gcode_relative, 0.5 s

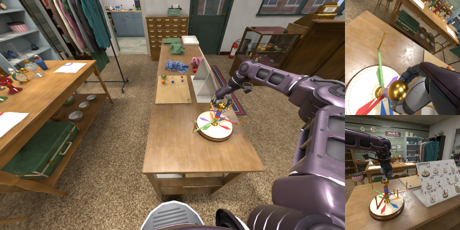R 526 -349 181, -12 -23 -96, 43 86 -26, 39, tips 12 15 105, 20 66 105, 5 67 105, -8 34 53, -18 33 48. Base. Head -10 47. Camera 130 -17 588, 67 -12 -73, -17 -98 0

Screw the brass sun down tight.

G91 G1 X-0.4 Y-0.6 Z0.0 A-0.3 B-0.5 C-59.6 S23.7
M100 (thumb) 0.4 1.1 -0.3
M100 (index) 0.1 -2.1 0.0
M100 (middle) 0.1 -0.7 -0.2
M100 (ring) 0.1 0.0 -2.9
M100 (little) -0.1 -0.1 -2.8
